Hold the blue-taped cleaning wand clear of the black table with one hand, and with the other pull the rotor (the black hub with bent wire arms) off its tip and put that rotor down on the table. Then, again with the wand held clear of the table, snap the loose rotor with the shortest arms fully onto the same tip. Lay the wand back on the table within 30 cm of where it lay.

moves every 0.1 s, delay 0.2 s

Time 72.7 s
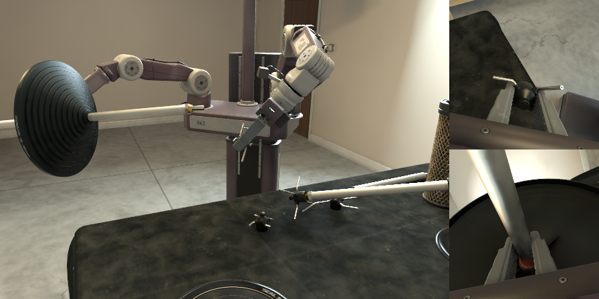C518 R388556476537496407514599501022e409530573 L507573465444582511534510594028e548504521

L513525508489518478500
L512525507490519480500
L512526507491520482500
L511528507493519483500
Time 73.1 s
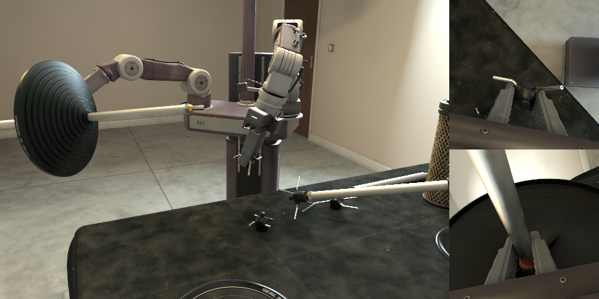C518 R387556476537496407514599501022e409530573 L511585468476597507559509580028e540501524

L509532505495515487500
L506536503497510492500
L503534502498505497500
L502528502
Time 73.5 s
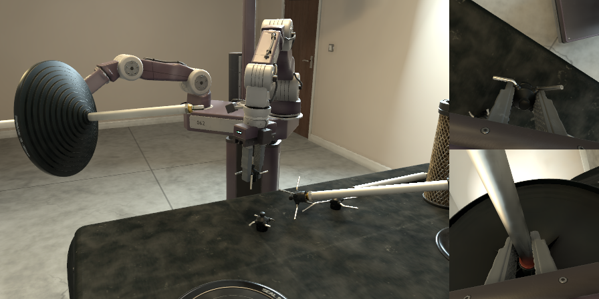C518 R387556476537496407514599501022e409530573 L515599469498600501578500562028e534504524

L502518502
L502510502
L501504501
hold
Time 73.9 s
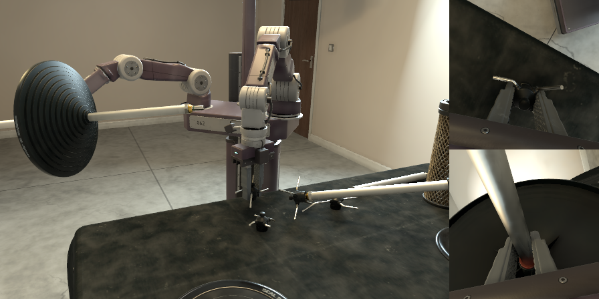C518 R387556476537496407514599501022e409530573 L515609470500600500580500560028e533507521

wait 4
L502499501
hold
hold
L502500501
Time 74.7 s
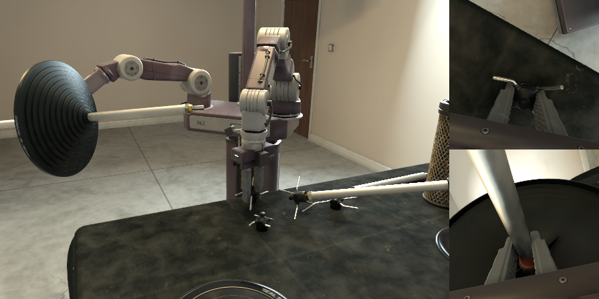C518 R387556476537496407514599501022e409530573 L515610469500600500580500560028e533508521

L502502501
L502503501
L501503501
L501504501
L501504502
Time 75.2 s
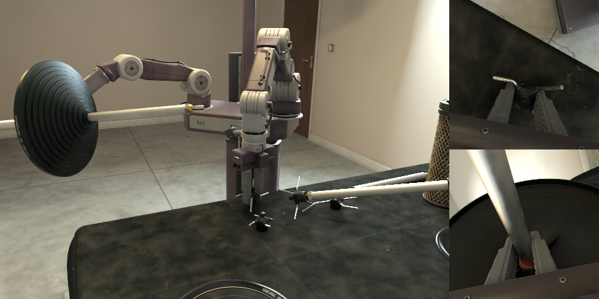C518 R387556476537496407514599501022e409530573 L515612469500600500580500560028e533508521

L502504502
L502499501
hold
hold
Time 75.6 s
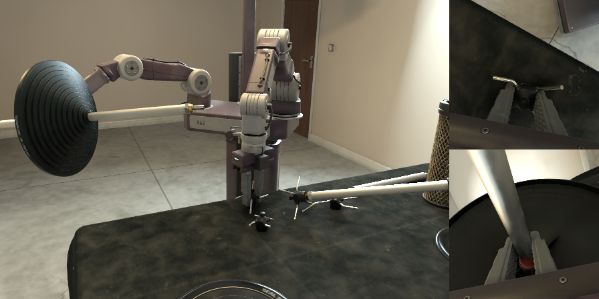C518 R387556476537496407514599501022e409530573 L515613470500600499580501560028e533509520

hold
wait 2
L501499502500500500522
hold
hold
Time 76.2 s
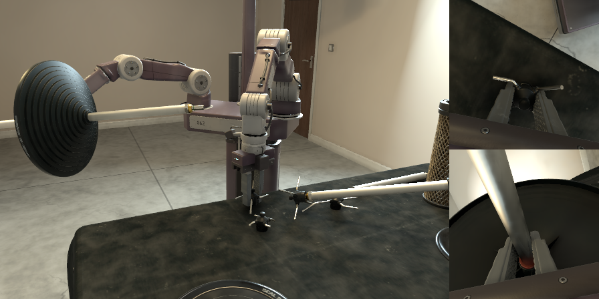C518 R387556476537496407514599501022e409530573 L515613469500600500580500560028e533509520

hold
L502499501
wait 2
L502497501
L502486502
L502473501
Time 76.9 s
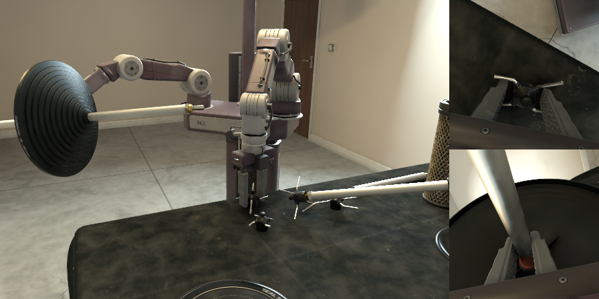C518 R387556476537496407514599501022e409530573 L515613469500600500580500560050e533509520

L502459497499505500500
L503454492498510501500
L505467486497518502500
L506486480497525502500
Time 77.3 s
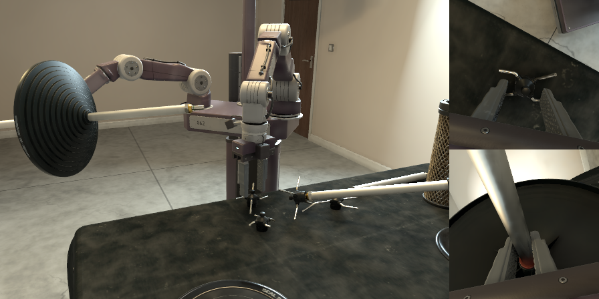C518 R387556476537496407514599501022e409530573 L516600468500600499583501556050e535502525

L506497476496528501500
L507499476494528501500
R502497501 L507497477493528500500
L506496478493528500500
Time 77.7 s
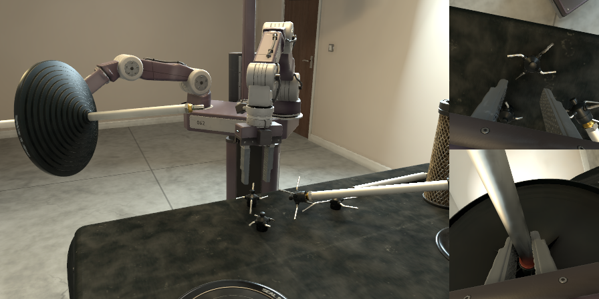C518 R387556476537496407514599501022e409530573 L517594459496600494597505523050e537505522

L506496478493528499500
L506497478493527499500
L506498479493525498500
L506498482494521498500
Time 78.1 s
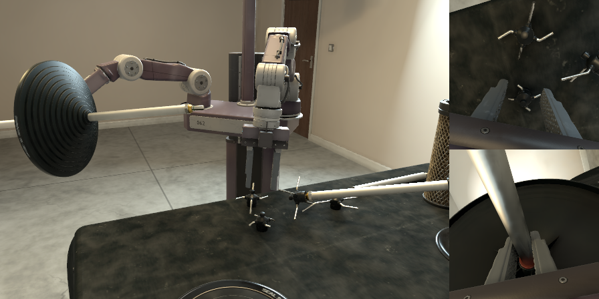C518 R387556476537496407514599501022e409530573 L519593449493599487598505482050e539509518

L504498488495515499500
L503497494496509499500
L502498498498504500500
hold
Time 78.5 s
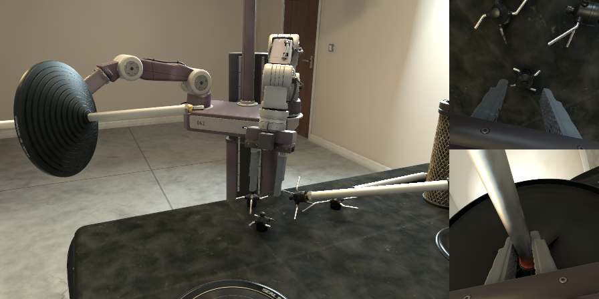C518 R387556476537496407514599501022e409530573 L521592442491598482589501455050e540512516

hold
hold
L501506501500499500497
L501515500500498500497
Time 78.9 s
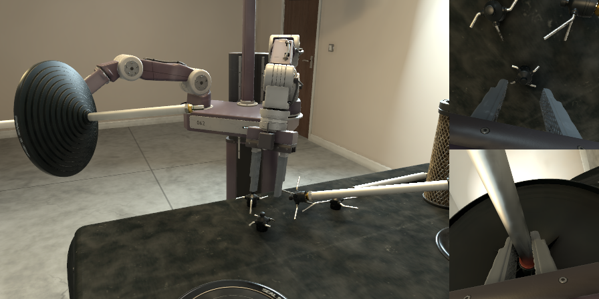C518 R387556476537496407514599501022e409530573 L521592442490598482589500454050e540512516

L500523498500498500500
L500527497499498500500
L500527497499498500500
L499524498
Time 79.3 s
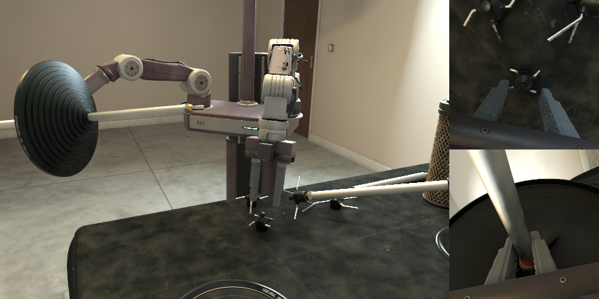C518 R387556476537496407514599501022e409530573 L521601440491598481590500456047e539517514

L499521498
L500518498
L500513498
L500508500
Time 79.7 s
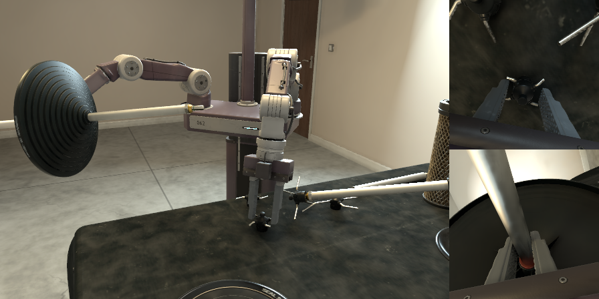C518 R387556476537496407514599501022e409530573 L520611439491598481590500457047e538523511

L501503501
hold
hold
L501499501500500500460
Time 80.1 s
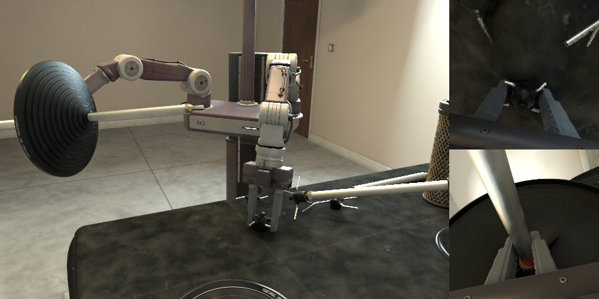C518 R387556476537496407514599501022e409530573 L520614438491598481590500457047e538525511

L501499501500500500460
L501499502500500500460
L502499502500500500490
L502499502500500501490
L502499502500500501490
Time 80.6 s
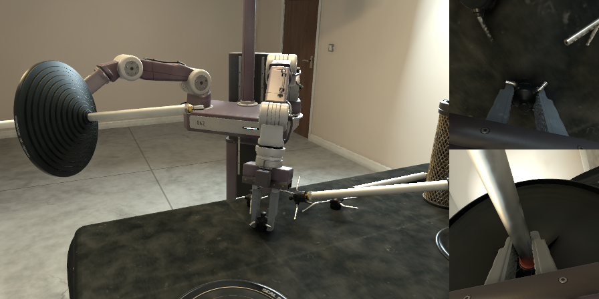C518 R387556476537496407514599501022e409530573 L519614438492598481590500457029e538526511

hold
hold
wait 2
L501490502
L501480502
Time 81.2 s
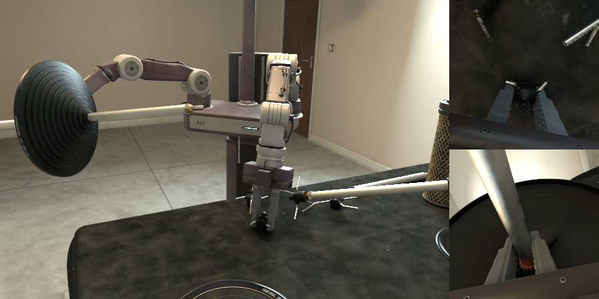C518 R387556476537496407514599501022e409530573 L520614438491598481590500457029e538525511

L500463503500499502500
L497450505501497505500
L493444510504494512500
L488445514506491519500
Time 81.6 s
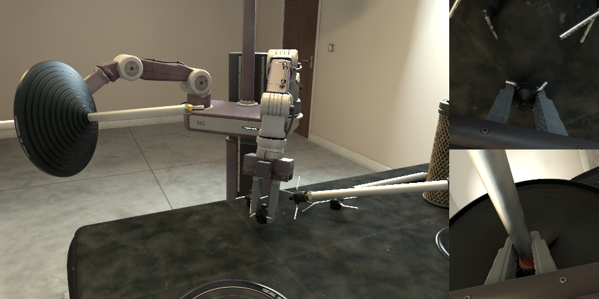C518 R387556476537496407514599501022e409530573 L519603438489598481591502458029e539518513

L486447517508491523500
L485448518508492525500
L484449517508493527500
L483448518508494527500
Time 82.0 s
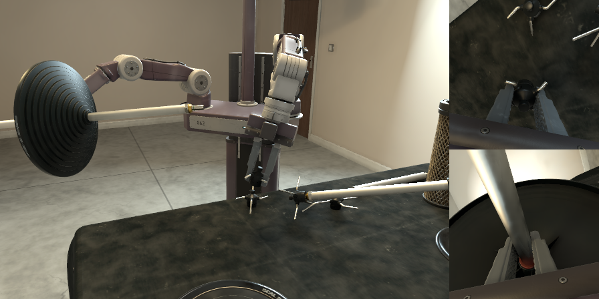C518 R387556476537496407514599501022e409530573 L513580444466593486591529471029e546509517

L483447517508496527500
L484447518508497528500
L484448517507498528500
L483450516506499526500
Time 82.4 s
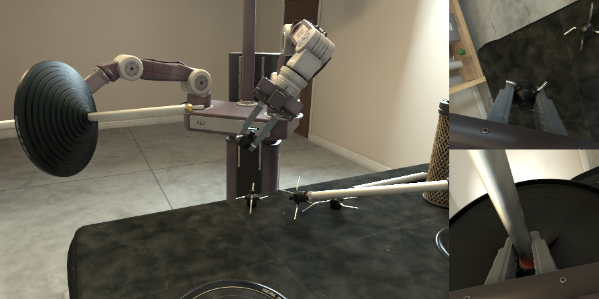C518 R387556476537496407514599501022e409530573 L506558450435575491575564483029e552504521

L480462515505500521500
L477476513503501514500
L481489509502501507500
L488497505
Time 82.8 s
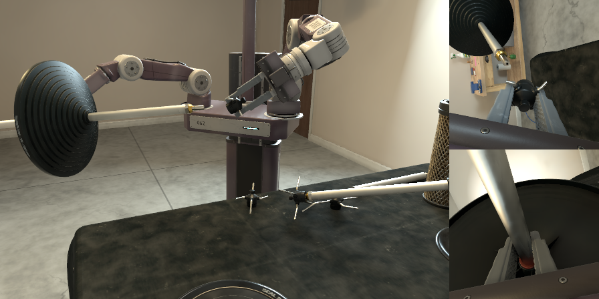C518 R388556476537496407514599501022e409530573 L498540456414551495551586490029e554501524

L495499503500500501500
L500499502
hold
hold
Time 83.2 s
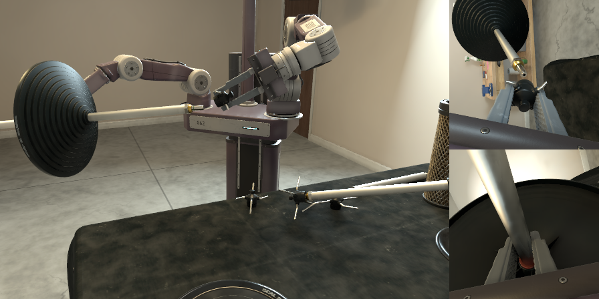C518 R387556476537496407514599501022e409530573 L492539457412547496547588491029e553500524

L497501503
L493502504500501499500
L490503504500501498500
L489505505500501498500
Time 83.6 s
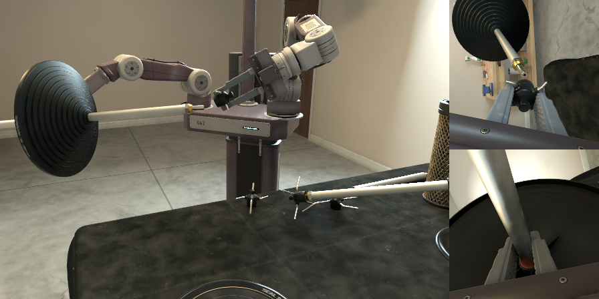C518 R388556476537496407514599501022e409530573 L491540458412547497547588491029e552500524

L490505505
L494503504
L496501503499500500500
L498501502
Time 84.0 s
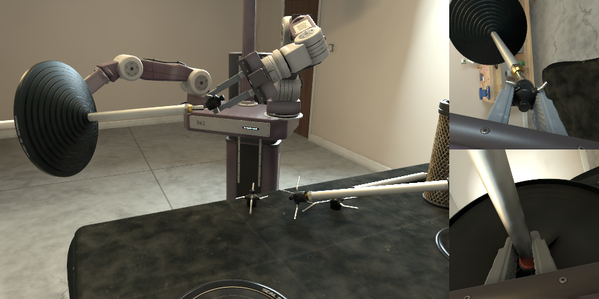C518 R387556476537496407514599501022e409530573 L486542459413549498549586490029e549500524

L501502502
L503504501
L503504501
L503503501
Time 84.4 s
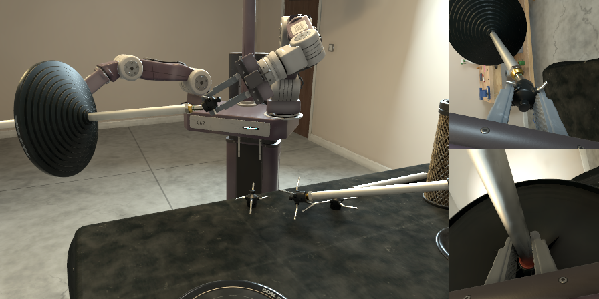C518 R387556476537496407514599501022e409530573 L485543459413549498549586489029e549500524

L502502502501500503500
L501502502502500506500
R502496501499500497500 L499501502502500511500
L498500502502500514500
